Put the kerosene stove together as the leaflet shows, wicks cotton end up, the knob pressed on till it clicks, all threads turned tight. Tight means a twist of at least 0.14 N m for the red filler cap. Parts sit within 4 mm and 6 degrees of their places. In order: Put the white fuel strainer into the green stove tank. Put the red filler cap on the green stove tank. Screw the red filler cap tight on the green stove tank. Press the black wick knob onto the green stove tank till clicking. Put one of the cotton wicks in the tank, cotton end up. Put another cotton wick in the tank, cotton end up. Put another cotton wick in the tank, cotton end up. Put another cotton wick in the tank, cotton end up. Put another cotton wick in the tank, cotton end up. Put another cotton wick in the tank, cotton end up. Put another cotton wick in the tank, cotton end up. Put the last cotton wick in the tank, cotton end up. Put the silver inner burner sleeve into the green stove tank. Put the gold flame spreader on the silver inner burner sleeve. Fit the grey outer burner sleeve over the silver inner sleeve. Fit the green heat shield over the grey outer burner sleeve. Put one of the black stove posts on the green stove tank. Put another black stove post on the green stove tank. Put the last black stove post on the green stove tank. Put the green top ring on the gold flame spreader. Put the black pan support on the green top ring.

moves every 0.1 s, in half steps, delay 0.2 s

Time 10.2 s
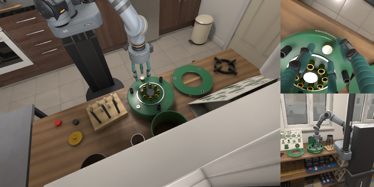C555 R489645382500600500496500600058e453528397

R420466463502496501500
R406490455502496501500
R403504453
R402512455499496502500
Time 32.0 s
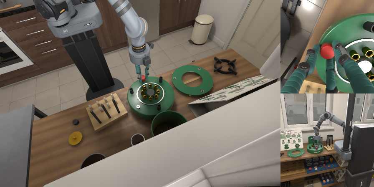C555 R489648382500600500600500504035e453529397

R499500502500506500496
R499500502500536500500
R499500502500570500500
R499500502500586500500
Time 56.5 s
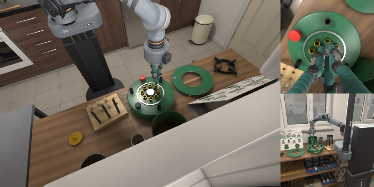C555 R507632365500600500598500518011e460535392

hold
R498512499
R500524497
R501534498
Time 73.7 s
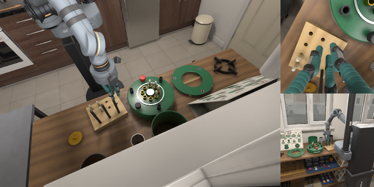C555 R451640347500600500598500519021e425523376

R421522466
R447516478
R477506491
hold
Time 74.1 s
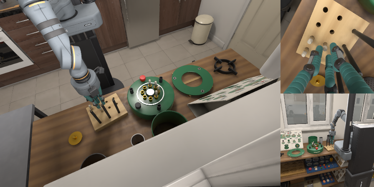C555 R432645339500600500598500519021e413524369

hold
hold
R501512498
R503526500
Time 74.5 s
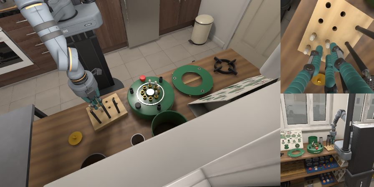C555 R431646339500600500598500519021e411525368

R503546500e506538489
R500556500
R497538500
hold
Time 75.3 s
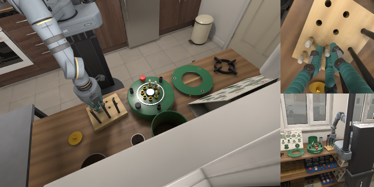C555 R431656339500600500598500519021e413533365

hold
hold
hold
hold
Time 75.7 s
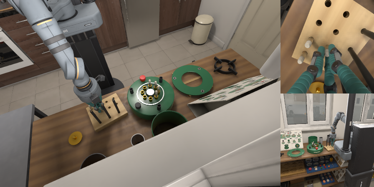C555 R431656339500600500598500519012e413533365

R500494500500500500497
R500466500500500500497
R503434500500502500497
R512414504500506500497
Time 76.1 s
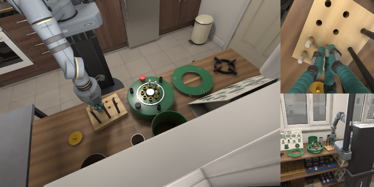C555 R431655339500600500598500519011e413533365

R527414510500512500497
R559434518500514500497
R583456526502516501497
R597468530502516501504
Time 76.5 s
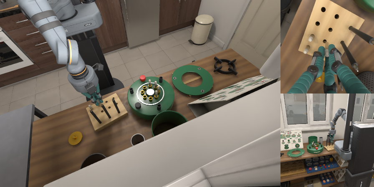C555 R436637340500600499599500513011e411521371

R599472528502516501500
R597472530500514500500
R595472530498514499500
R595472530500514497500
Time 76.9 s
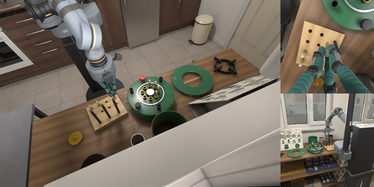C555 R456630346499600500600501501011e423519377

R596474529501516498500
R597476527500516500500
R596482521500514500500
R588508498498514499500
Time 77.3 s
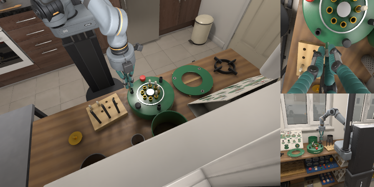C555 R477624352500600500599500489011e435520383

R577534473498514499500
R560546460498514499500
R543544462500510497500
R522526477
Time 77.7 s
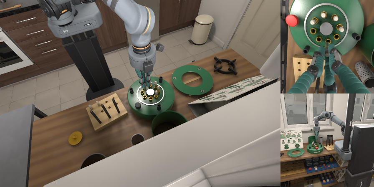C555 R495627351499600501598501479011e450530384

R504508491497502498500
R498500496
R498500499500500500500
hold
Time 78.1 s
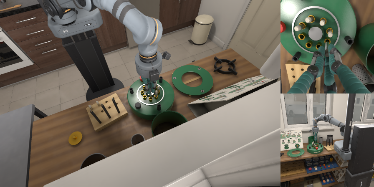C555 R499632347500600500597500475011e455540381

hold
R500512500
R500524500
R503532500
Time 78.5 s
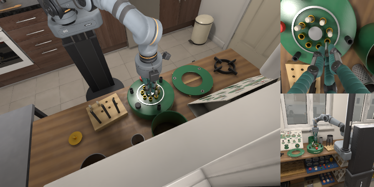C555 R499632347500600500597500475011e455540381

R504534498
R501532498
R500526500
R500514500
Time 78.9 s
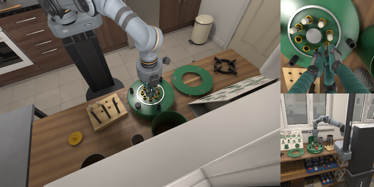C555 R499639346500600500597501475011e456544381

hold
hold
R500502500500500500510
hold
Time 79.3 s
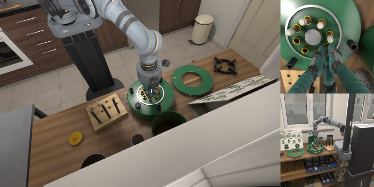C555 R499642347500600500597500475011e457546380

hold
hold
hold
hold
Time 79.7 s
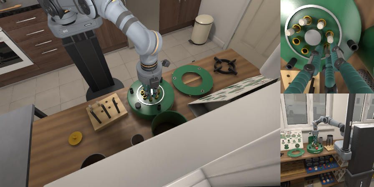C555 R499642347500600500597500475021e457546381

R500482500
R500450500
R484434501500498500500
R459440502500492500500
R433466500500488500500e442442494
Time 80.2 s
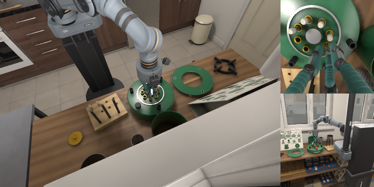C555 R499637346500600500597500475021e456543381

R413494500502488501500
R400510501502488501500
R399514502502488501500
R399514505502488501500
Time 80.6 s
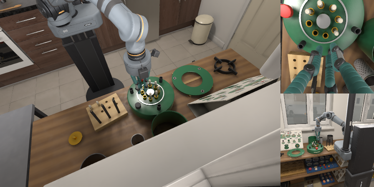C555 R489629347500600499598499481021e445530380

R400516503502488501500
R399516502502488501500
R399514502502488501500
R399514502502488501500
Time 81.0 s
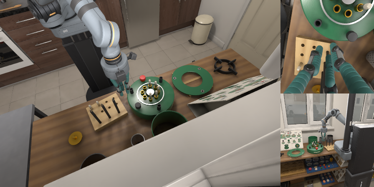C555 R464633347500600499600500491021e430522379

R399514502502488501500
R399518502502490501500
R400520501500488500500
R422532502500488500500
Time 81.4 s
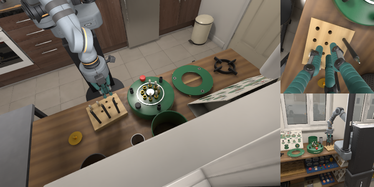C555 R442636348500600500600500501021e416517377

R457548501502490501500
R487546500
R498522499499498502500
R500504500
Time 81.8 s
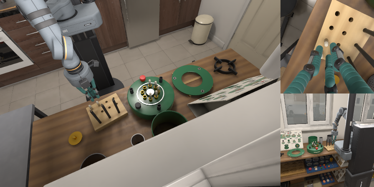C555 R426643348501600500600499509021e407519373

hold
hold
R500512500
R497524500
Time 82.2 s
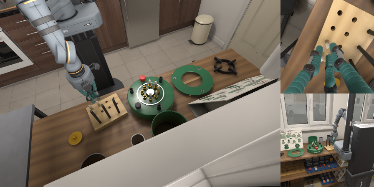C555 R426646348500600500600500510021e408521372

R497542500
R500554500
R500540500
R501512498500500500500
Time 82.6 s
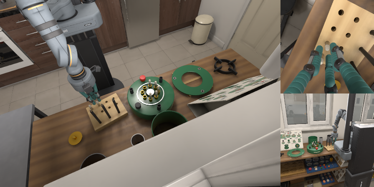C555 R425651348500600500600500510021e410525370

R500498500
hold
R500500500500500500487
R500500500
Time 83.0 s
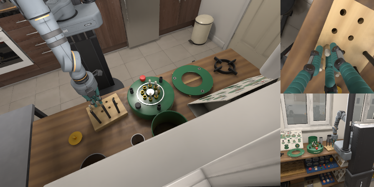C555 R426656348500600500599500510021e411528368

hold
hold
hold
hold
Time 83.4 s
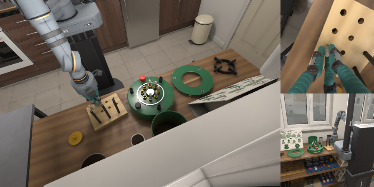C555 R425656348500600500599500510012e411528368

R500494500500500500497
R500466500500500500497
R506436502500502500497
R533426509500506500504
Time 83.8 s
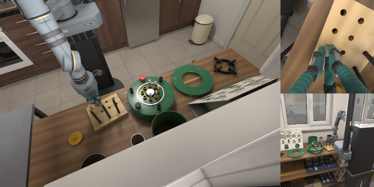C555 R425655348500600500600500510011e411528369

R562432516502510501500
R585450520502514501500
R597466524502514501500
R600474527500514500500
